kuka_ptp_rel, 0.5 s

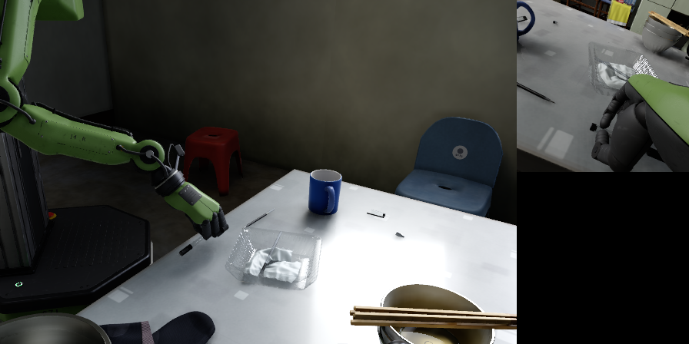R joints -17 29 89 -37 69, 397 -381 465, 22 17 -96, 69 -72 3, 0, tips 18 35 107, 19 53 108, 6 44 67, -10 41 59. Torso joints 508. Camera 298 -1217 973, 22 90 -39, 97 -22 3

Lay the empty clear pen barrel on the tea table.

PTP_REL {A1 0.70, A2 -1.16, A3 -3.88, A4 3.41, A5 -0.76}
SET_thumb({thumb_x 0.0, thumb_y -0.9, thumb_z 0.9})
SET_index({index_x -0.6, index_y 1.6, index_z 1.1})
